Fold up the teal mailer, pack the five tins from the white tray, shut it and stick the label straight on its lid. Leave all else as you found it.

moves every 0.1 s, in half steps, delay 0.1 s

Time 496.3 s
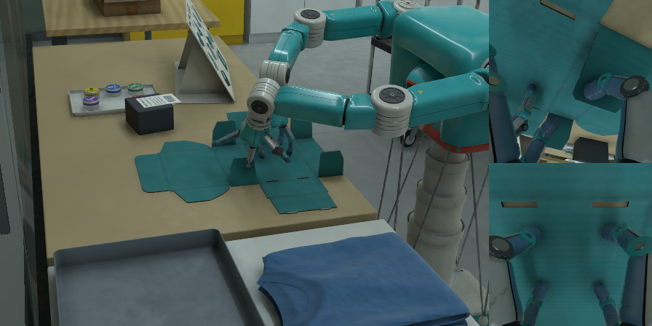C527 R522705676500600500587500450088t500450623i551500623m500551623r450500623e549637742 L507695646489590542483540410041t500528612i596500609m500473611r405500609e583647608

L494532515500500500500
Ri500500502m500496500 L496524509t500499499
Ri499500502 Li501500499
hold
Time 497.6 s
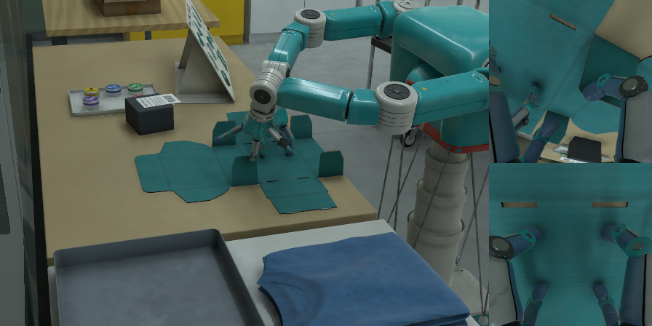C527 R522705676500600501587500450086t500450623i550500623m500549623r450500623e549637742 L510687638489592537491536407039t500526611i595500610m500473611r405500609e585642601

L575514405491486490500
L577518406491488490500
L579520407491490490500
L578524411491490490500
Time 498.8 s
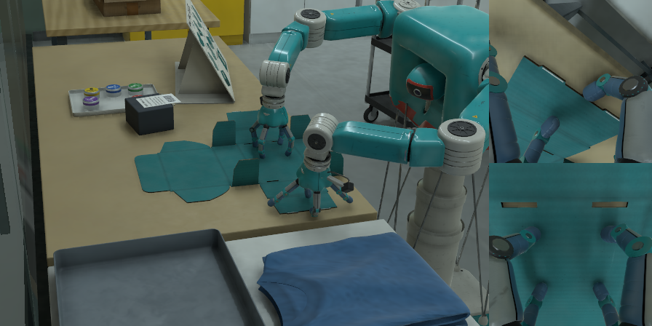C527 R522705676500600501587500450086t500450623i550500623m500549623r450500623e549637742 L543706601497597522512522403039t500526611i595500610m500473611r405500609e613650569

Rr501500501 L492502519t500501500
L493502517
hold
hold
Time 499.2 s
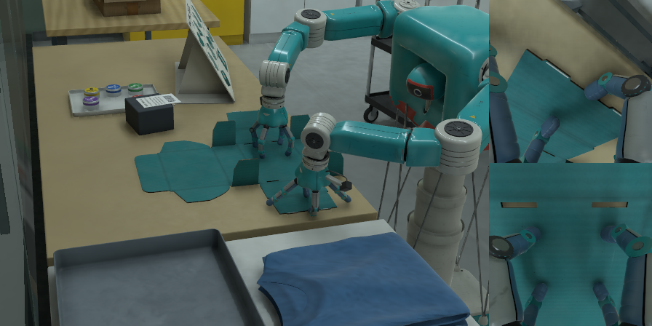C527 R522705676501600501587500450086t500450623i550500623m500549623r450500623e549637742 L542707604497598521513521403042t500529611i595500610m500473611r405500609e611651570

Lt500496500
Rr502500501
Ri496500502 Lt500495500
Lt500494500
L495500507508502501500
L494494510523502503500t500494500
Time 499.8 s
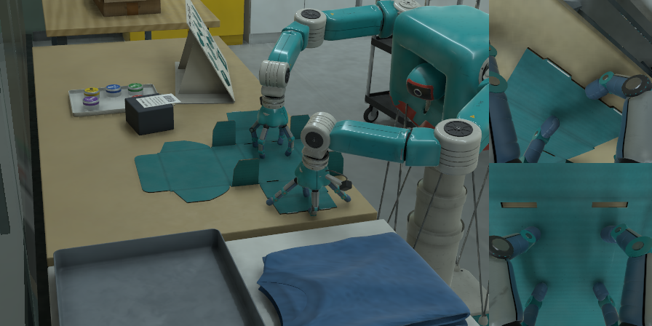C527 R522705676501600501587500450086t500450623i550500623m500549623r450500623e549637742 L542707604497598521513521403042t500529611i595500610m500473611r405500609e611650570

Rm500500501 L494490510533502505500t500493500
Ri496500503 L496486509535502505500t500492499
L495482511533502505500
L495474513529502503500t500489496
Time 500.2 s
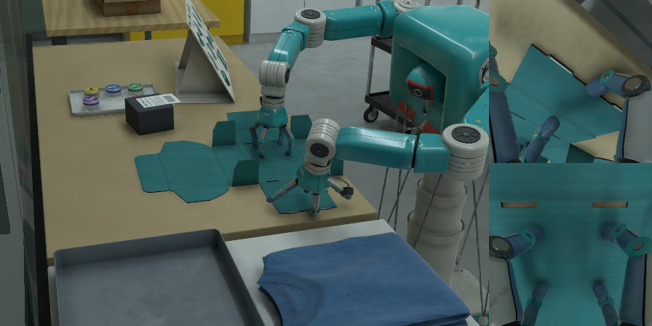C527 R522705676501600501587499450086t500450623i550500623m500549623r450500623e549637742 L542704604494591540512540409045t500531614i595500610m500473611r405500609e614652568

Rr503500501 L493464517523502503500t500488495
L491456527t500486494
L489452539504502502500t500486493
Rm500501500 L487454547496502500500t500487495
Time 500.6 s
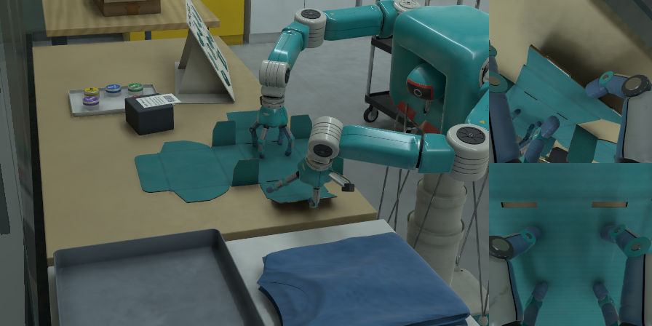C527 R522704676501600501587500450086t500450623i550500624m500549623r450500623e549637742 L541696605493587549512550414041t500528611i595500610m500473611r405500609e616652567

Ri495500501 L486466550492502499500
L487478547488502497500t500498501
L487484538488500497500t500506503
Rr503500502 L488492534492500499500t500509503
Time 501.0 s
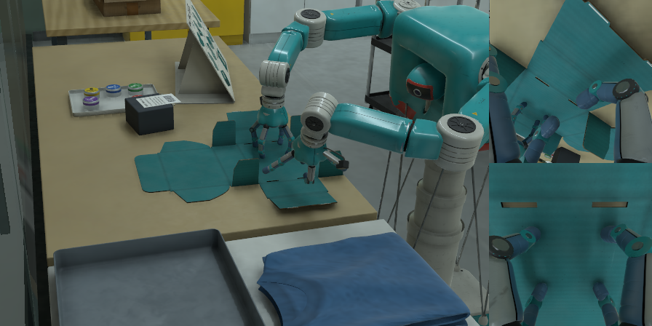C527 R522705676501600501587500450086t500450623i550500623m500549623r450500623e549637742 L539690615494590543511543411031t500518608i595500610m500473611r405500609e611648569

Ri495500502 L491498527t500508503
L495500513
hold
Rm500502500
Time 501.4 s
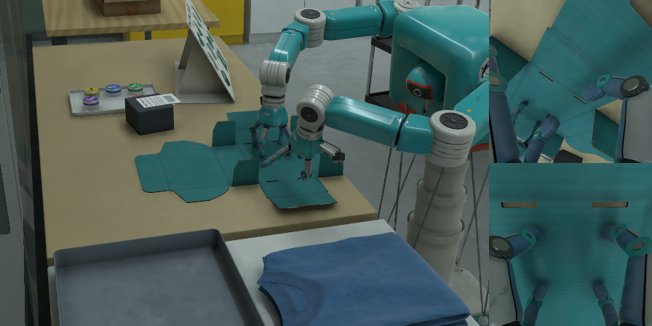C527 R522705676500600500587500450086t500450623i550500623m500549623r450500624e549637742 L538690619494591540512541409040t500526611i595500610m500473611r405500609e607647572

hold
Ri494500502r504500501
hold
L498500499
Rr504500500 L498502499
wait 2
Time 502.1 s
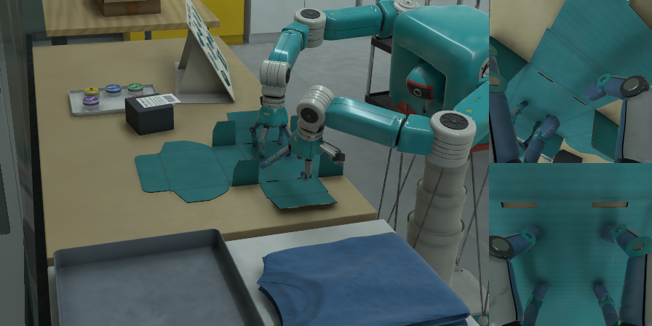C527 R522705676500600500587500450086t500450623i550500623m500549623r450500623e549637742 L538690619494591541512541410040t500527611i595500610m500473611r405500609e608647572

hold
L505496472496500498500
Ri493500503 L514490445494500498500
L514478439494500500500
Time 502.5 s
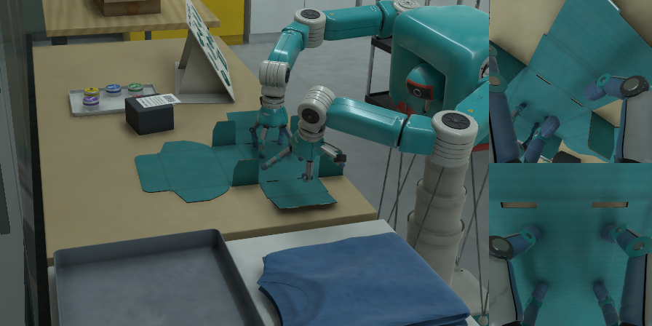C527 R522705676501600501587500450086t500450623i550500623m500549623r450500623e549637742 L539690615495592539512539409040t500527611i595500610m500473611r405500609e608647571

L511466451492500499500
L507462466486500498500
Rm500503500 L505476478482500497500
Rr505500501 L503530477482500497500
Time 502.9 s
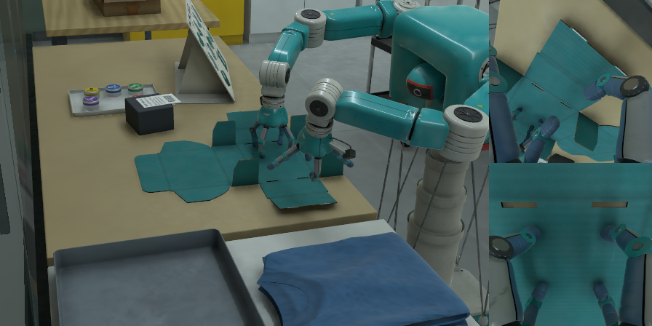C527 R522705676501600501587500450086t500450623i550500623m500549623r450500623e549637742 L542683606495595531512532406040t500527611i595500610m500473611r405500609e612642568

Ri493500502m500503501 L504584476484500496500
L502602484490500498500
Rm500501501 L498590495
L497564501
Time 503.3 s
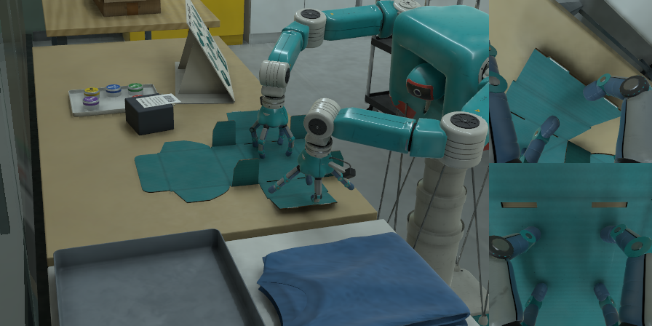C527 R523705676501600501587500450087t500450623i550500623m500551623r450500623e549637742 L543700602497597522513522403040t500527611i595500610m500473611r405500609e613645568

L497538503
L494518509
Rr506500501 L495508513
Rm500501500 L495502517
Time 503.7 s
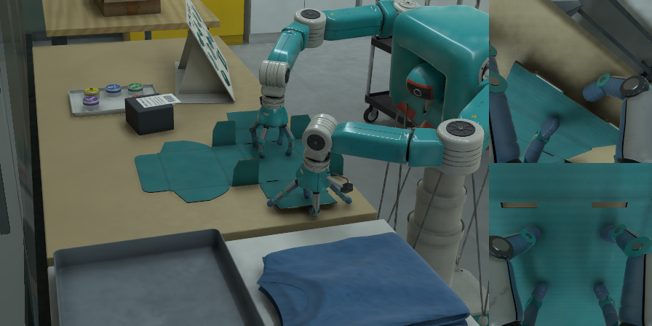C527 R523705676501600501587500450087t500450623i550500623m500551623r450500623e549637742 L542707603497597522513522403039t500526611i595500610m500473611r405500609e612650569

Rm500500501 L495502517
Rm500499500 L495502511
hold
hold
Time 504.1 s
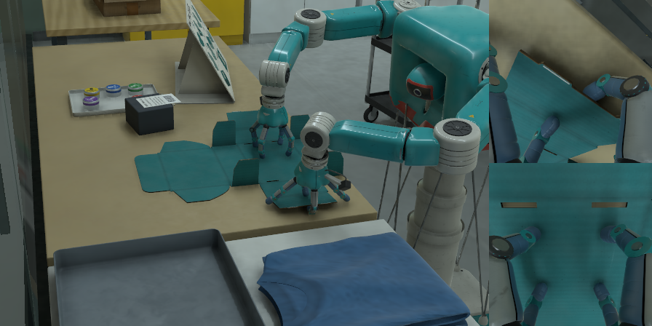C527 R523705676501600501587500450087t500450623i550500623m500551623r450500623e549637742 L542707605497598522513522403039t500526610i595500610m500473611r405500609e611650570

Rr507500502 L497502507
L495504511
hold
Rr507500501 Lt500501502
Rm500499500
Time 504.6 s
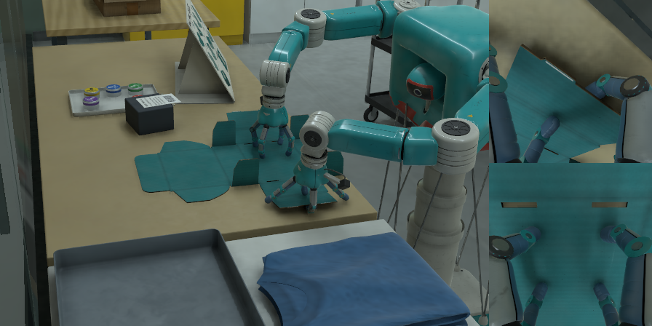C527 R523704676500600501587500450087t500450623i550500623m500550623r450500624e549637742 L541707607497598522513522403039t500526610i595500610m500473611r405500609e610651571

hold
Rm500498500 Lt500502502
Ri492500501
Rr507500500 L499504502504500500500
L499498497515502500500
L500492494527502502500
Ri492500502 L501488492533500503500
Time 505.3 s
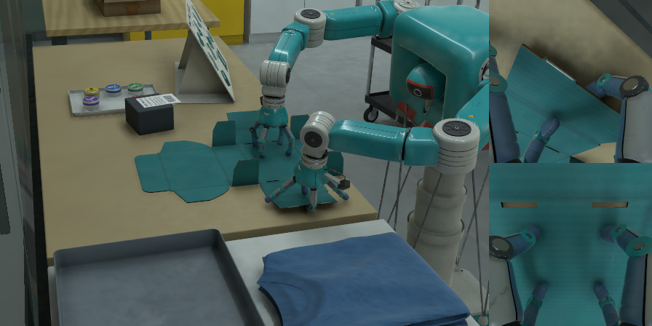C527 R523705676500600500587500450087t500450623i550500623m500550623r450500623e549637742 L541706607496597526512526404040t500527611i595500610m500473611r405500609e611651570

L501486492533500503500
L499478497529500503500
Rm500498500 L497470501523500503500
Ri491500502 L494460509513500501500t500499499
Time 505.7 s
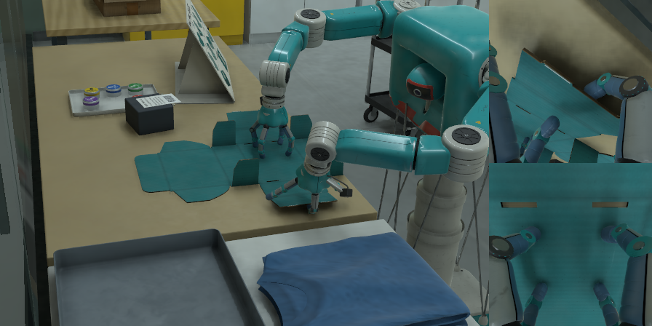C527 R522705676501600500587500450087t500450623i550500622m500550623r450500623e549637742 L542703606494588546511547412041t500528613i595500610m500473611r405500609e615653568

L493454517
L490454524494500500500
Ri491500503m500497501r508500501 L490460530488500497500t500499499
L489468537488500497500
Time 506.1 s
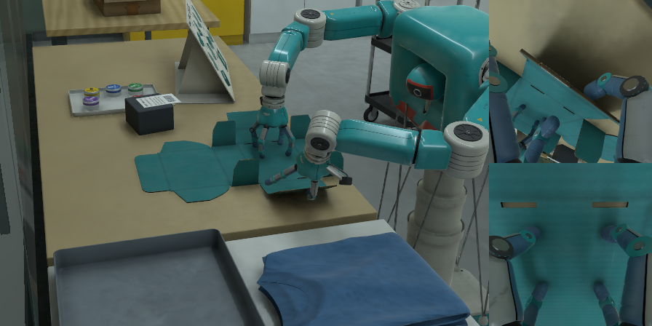C527 R522705676500600500587500450087t500450623i550500622m500550623r450500623e549637742 L541694609493587549511550414041t500527612i595500610m500473611r405500609e614650568

L488478540487500499500t500498498
L487490538489500500500
L488498534494500500500t500498499
Ri491500502 L492500520
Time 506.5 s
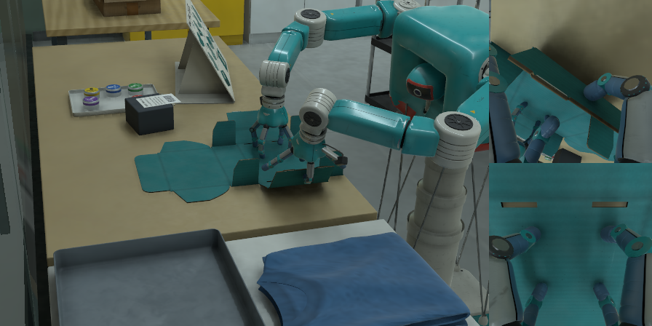C527 R522705676501600501587500450086t500450623i550500623m500550623r450500623e549637742 L539690617494591541511542410040t500527611i595500610m500473611r405500609e609647571

Ri490500502
Lt500498500
hold
L500500496
L504498474498500499500t500498501
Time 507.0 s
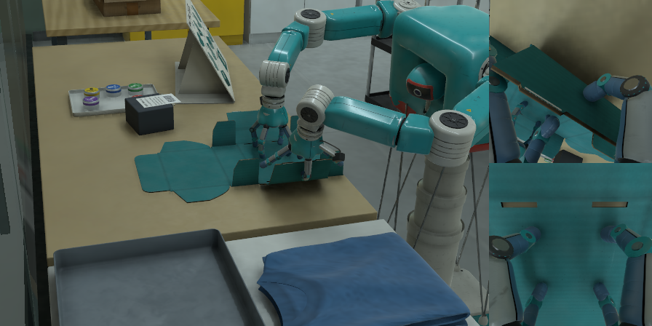C527 R522705676501600501587500450086t500450623i550500623m500550623r450500623e549637742 L538690619494591540511541409040t500526610i595500610m500473611r405500609e607647572

L511494453496500498500
L513488443494500498500t500499500
L511478446493500497500
Rm500496500 L502450468487502499500
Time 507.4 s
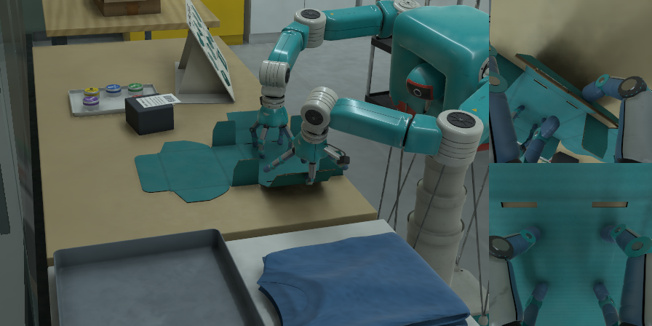C527 R522705676501600501587500450086t500450623i550500623m500550623r450500623e549637742 L540689611495592538512538408039t500525612i595500610m500473611r405500609e611645569

Rr509500501 L487430495483506500500
L453444520478516502500t500501500
L421474539473528502500
L404492549468536504500
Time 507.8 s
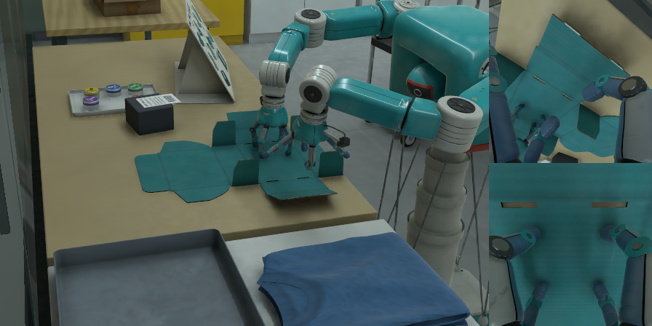C527 R523705676500600501587500450086t500450623i550500623m500549623r450500623e549637742 L537678608496596527506527404039t500525611i595500610m500473611r405500609e606637572

L407498548470534505500
Ri489500501m500498500 L440500532481522503500
hold
Rm500499500
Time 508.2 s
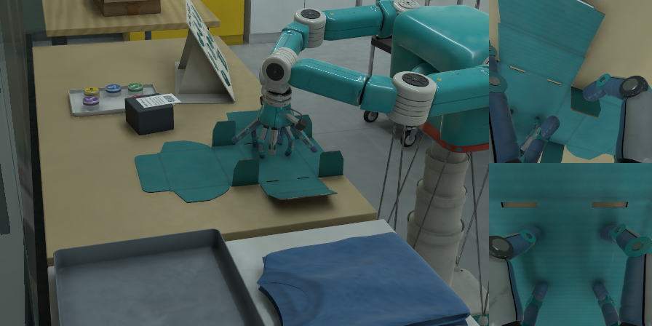C527 R523705676501600501587500450085t500450623i550500623m500548623r450500623e549637742 L520677617498600509484509402039t500526611i595500610m500473611r405500609e589633593

hold
Ri489500502 Lm500500501
Rm500500501 Lt500506504i498500501m500495505r502500501
Lt500517511i491500507m500480512r509500507
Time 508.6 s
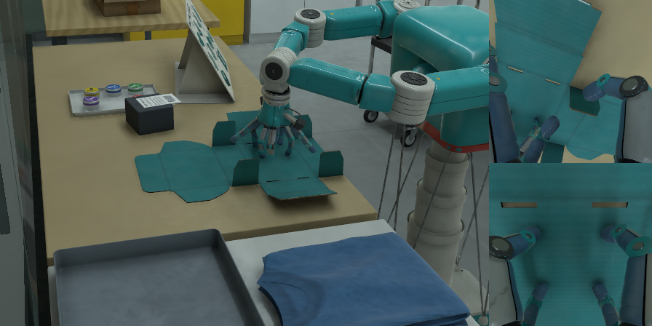C527 R523705676500600500587500450085t500450623i550500623m500548623r450500623e549637742 L520677617498600509483508402040t500526611i595500610m500473611r405500609e589633593

Lt500533513i483500511m500469513r517500511
Lt500538507i482500510m500464507r518500510
Rm500501500 Lt500528501i488500506r512500506
Lt500516498i495500501m500483498r505500501
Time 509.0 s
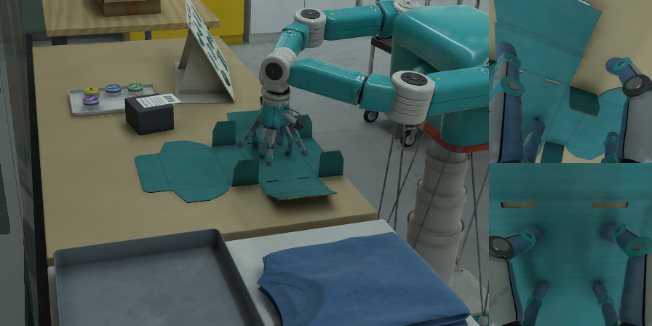C527 R523705676501600500587500450085t500450623i550500623m500548623r450500623e549637742 L520677617498600509483508402110t500563625i575500623m500439625r425500623e589633593

Rr510500501 Lt500506499i500500499r500500499
Rm500502500 Li503500497r498500497
L492500503497504501500t500496500i499500497m500504500r501500497
L476508522490520509500t500488500i491500497m500512500r509500497
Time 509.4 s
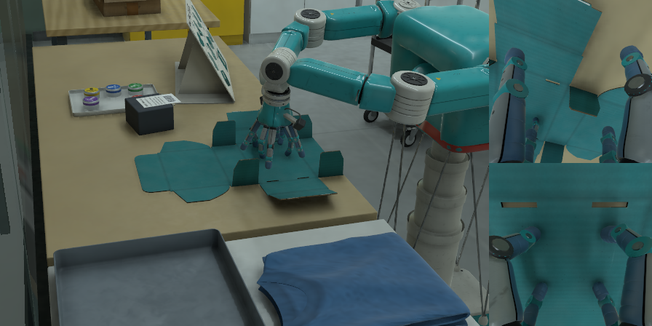C527 R523705676500600501587500450085t500450623i550500623m500548623r450500623e549637742 L520677617498600508483508402126t500573623i570500625m500428623r430500626e589633593

Ri488500502 L458516544482536517500t500488500m500512500r508500498
Rm500502501 L449520555479544520500t500490500i491500499m500510500r509500499
Rm500503501 L451518551480542518500t500493500i489500500m500511500r511500500
L468510530487528512500t500495500i488500500m500511500r512500500
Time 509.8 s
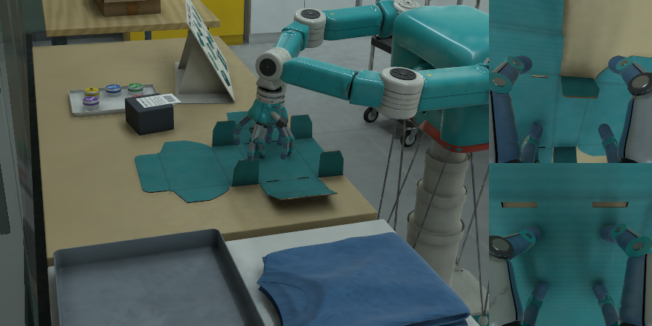C527 R522705676500600501587500450085t500450623i550500623m500549623r450500623e549637742 L511681626487599498458493410104t500559624i559500623m500442624r441500623e585633600

L487504510t500495500i488500500m500511500r512500500
Rr510500500 Lt500494500i489500500m500511500r511500500
Lt500493500i488500500m500511500r512500500
Rm500504500 Lt500492500i488500500m500511500r512500500
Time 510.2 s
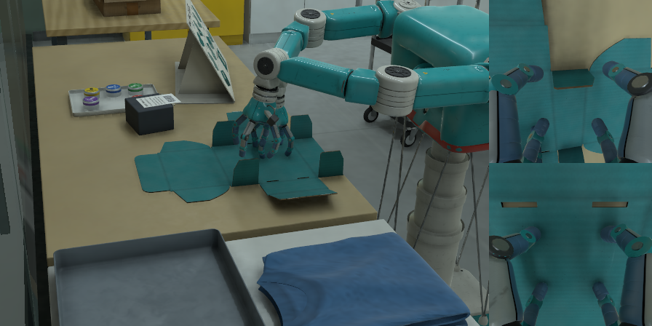C527 R522705676501600500587500450085t500450623i550500623m500549623r450500623e549637742 L508682628483598495451487414083t500552624i545500623m500455624r455500623e584633604

Lt500491500i488500500m500512500r512500500
Lt500491500i495500500m500511500r505500500
Ri487500502 Lt500489500i495500500m500506500r506500500
Rm500505500 Lt500488500i496500500m500504500r504500500
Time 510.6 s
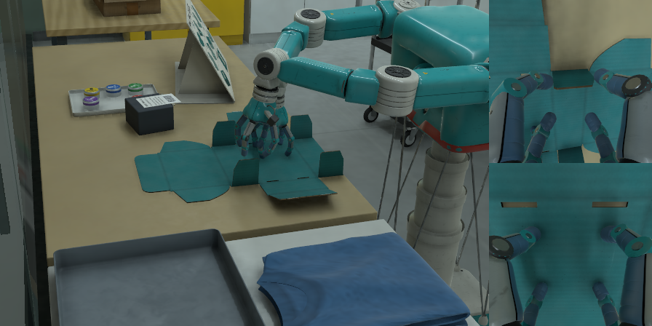C527 R522705676501600501587500450085t500450623i550500623m500549623r450500623e549637742 L508682628483598495451487414060t500541624i534500623m500468624r466500623e584633604

L498512499t500494498i489500497m500510497r511500497
Ri487500501 L496536500t500496500i498500500m500501500r502500500
L496554500t500493498i492500498m500508498r508500498
L493558501t500486496i486500495m500514494r515500495
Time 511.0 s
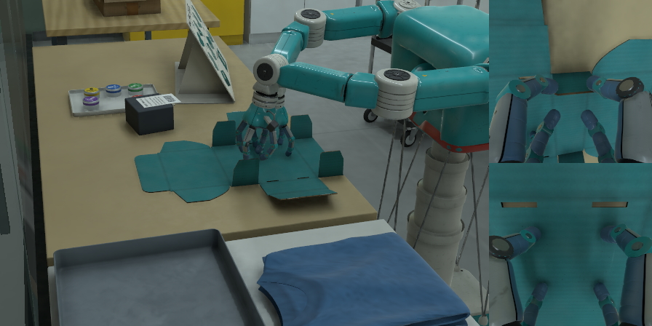C527 R523705676501600501587500450087t500450623i550500623m500550623r450500623e549637742 L508687628483598495451487414045t500532623i527500622m500473623r473500622e584635604

L496544500t500499501i503500501m500497501r497500501
L497520501t500504502i507500502m500492502
hold
hold
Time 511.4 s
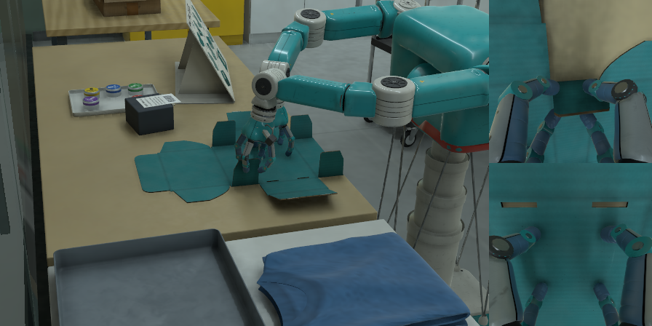C527 R523705676501600501587500450087t500450623i550500623m500550623r450500623e549637742 L508694629483598495451487414041t500528623i527500623m500474623r473500623e584640605

Lt500501500
Rm500502499 Lt500490500i492500500m500509500r509500500
Lt500487500i489500500m500512500r512500500
Lt500487500i488500500m500512500r513500500
Rm500499500 Li488500500m500512500r512500500
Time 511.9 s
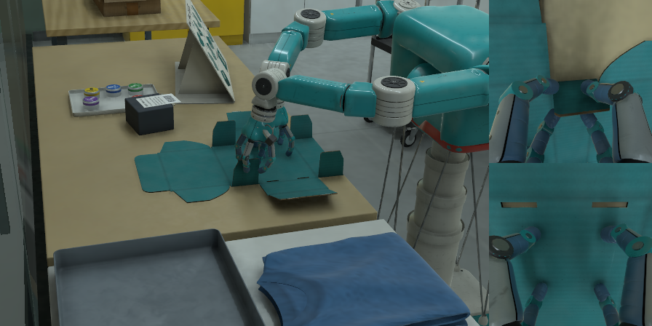C527 R523705676500600501587500450088t500450623i550500623m500552623r450500623e549637742 L508694629483598495451487414032t500522624i524500623m500477623r476500624e584640605

Ri486500502m500498501 Lt500494500i495500500m500505500r506500500
Lt500495500i494500500m500506500r506500500
Lt500495498i495500498m500505498r506500497
Rm500498500 Lt500491495i488500494m500512494r513500493
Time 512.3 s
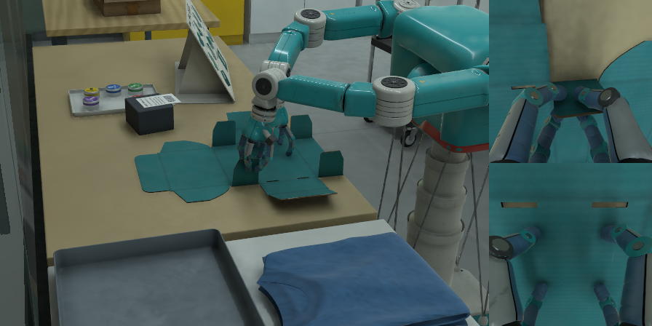C527 R523705676500600501587500450088t500450623i550500623m500551623r450500623e549637742 L508694629483598495451487414014t500513624i515500623m500486624r486500624e584640605

Lt500500499i499500500m500501500r501500500
Lt500502501r498500501
Rm500498500 Lt500499500i499500500m500501500r501500500
Rr511500501 Lt500495498i493500496m500507496r507500496
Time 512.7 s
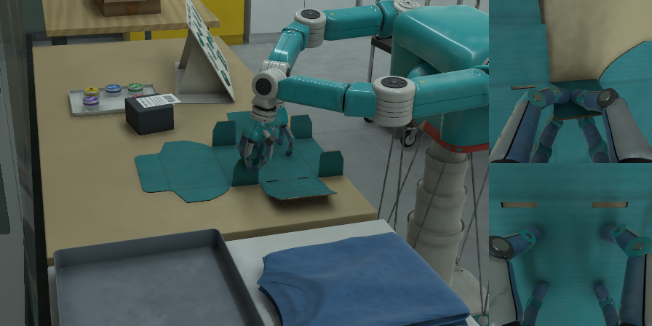C527 R523705676500600501587500450087t500450623i550500623m500550623r450500623e549637742 L508694629483598495451487414008t500511622i511500623m500490623r490500623e584640605

Rm500498501 Lt500494497r508500496
Lt500493496i489500494m500511494r511500494
Rm500498501 Lt500489494i485500491m500515491r516500490
Lt500489493i484500490m500516490r517500489
hold
Rm500497500 Lr516500490
Ri485500501 Lt500490494
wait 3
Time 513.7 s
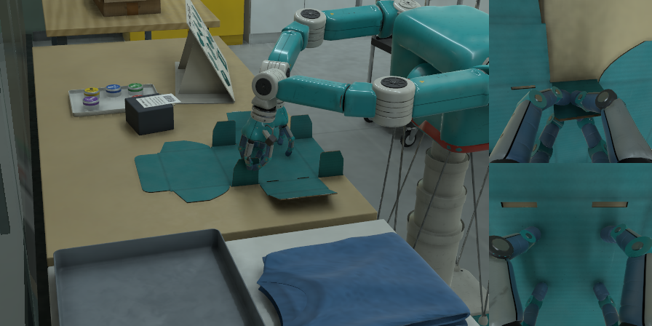C527 R523705676500600501587500450086t500450623i550500623m500550623r450500623e549637742 L508694629483598495451487414003t500508621i508500621m500492621r492500621e584640605

L497496501
hold
hold
Rr511500500
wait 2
L504492502
L512490503499500502500
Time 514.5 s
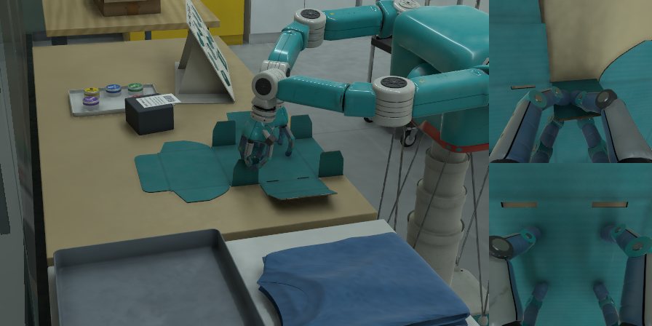C527 R523705676501600501587500450086t500450623i550500623m500550623r450500623e549637742 L508694629483598495451487414003t500508621i508500621m500492621r492500621e583640605

L522488505500500504500
L529488509500500506500
L532490511498500506500
Ri484500501 L534492512498500506500
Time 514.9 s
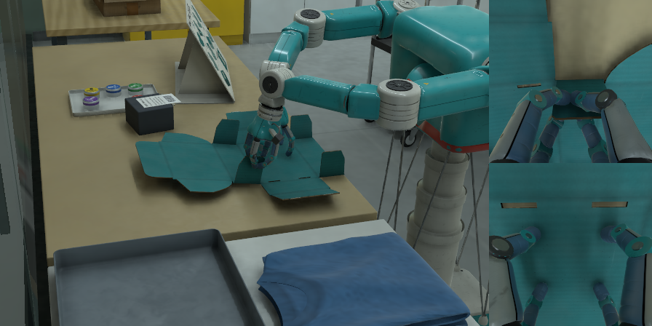C527 R523705676501600501587500451086t500450623i550500623m500550623r452500623e549637742 L512693629480598495452485414003t500508621i509500621m500492621r492500621e586639599

Rr508500501 L537498515500500504500
L536504517500502504500
Rr504500502 L534512518500502504500i486500491m500515490r515500490
Rr501500502 L534520518501502503500
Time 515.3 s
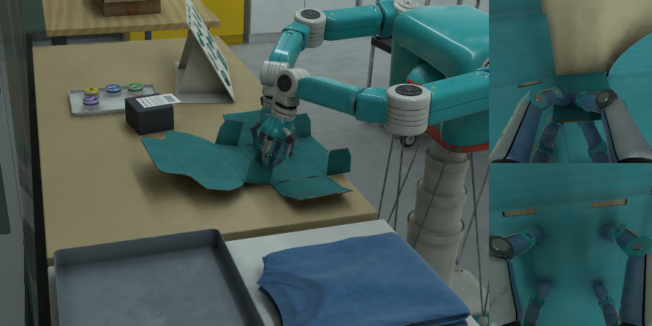C527 R523705676501600501587500451086t500450623i550500623m500549623r457500622e549637742 L519693631475597492453481414004t500509621i508500621m500491622r492500622e590639592

Rr499500502 L533530515502502501500
Rr498500502 L531540515502502501500m500518488r517500489
Rr496500502 L525548512501504498500t500487493i483500489m500519487r518500488
Rr495500502 L520552510502504496500t500486492i482500488m500521485r520500487
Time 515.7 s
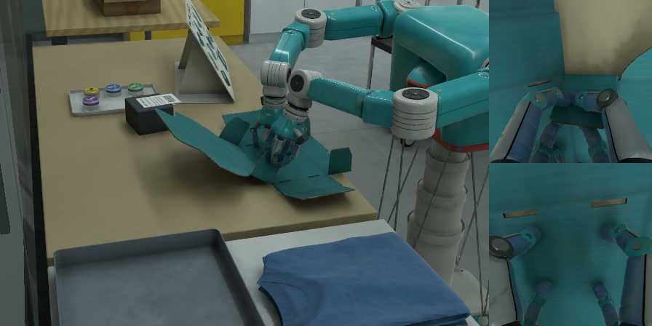C527 R523705676501600501587500451085t500450623i550500623m500549623r457500623e549637742 L524694632469595491455477414005t500509621i508500620m500491622r492500621e592640588

Rr494500501 L512552507t500485491i481500486m500523483r521500485
Rm500500501r493500501 L505552504i480500486
Rr493500501 Lt500484490i480500485m500525482r522500484
Ri487500501r492500501 Lt500483489i478500484m500526480r524500483
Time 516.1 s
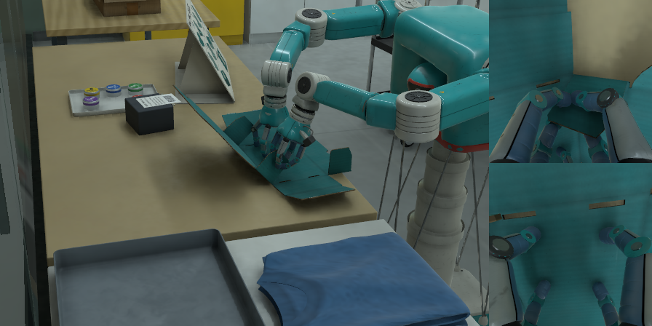C527 R524705677500600501587500451085t500450623i548500623m500548623r456500623e549637742 L526696633466594490456475414006t500509621i507500620m500490622r493500621e593641587

Rr491500501 L499548502t500482489i477500483m500527479r524500482
Rm500501500r490500501 Lr525500481
Ri488500501r489500500 L497544501
R496530498r488500500 L497528501502504494500
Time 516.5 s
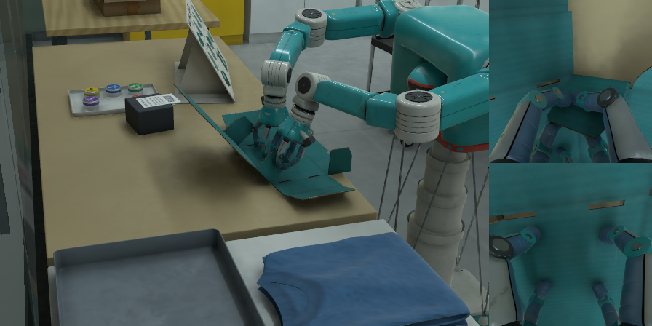C527 R524705677500600500587500451085t500450623i548500623m500548623r455500623e549638742 L526696633467594490456475414005t500509621i507500620m500490622r493500620e593642587

R496524498i489500502r488500500 L494510500501504498500
R496520498i490500502m500502500r487500500 L486502498
R496518498r486500500 L478498500
Ri490500501m500501500 L473502502i478500484m500525481r523500483
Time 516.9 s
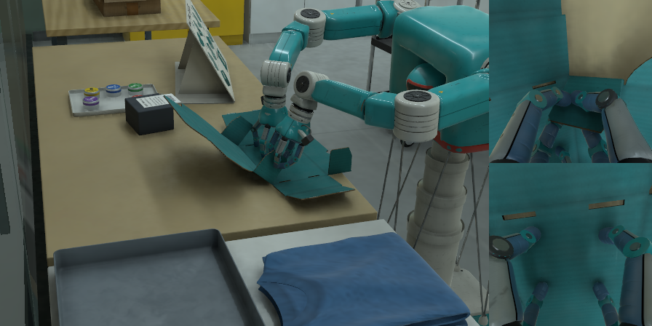C527 R523704677501600501587500450086t500450623i548500624m500549623r450500623e548637743 L525695632467594489456474414004t500509622i508500620m500491622r493500620e593641587

L469504502503504497500t500484489i479500485m500523483r522500484
Ri491500501r496500500 L470504499505504489500t500485490i480500486m500522484r521500485
Rr499500500 L471502497506502479500t500486491i480500487m500521485r520500486
Ri492500501r502500500 L474502496509502471500i481500487m500520486
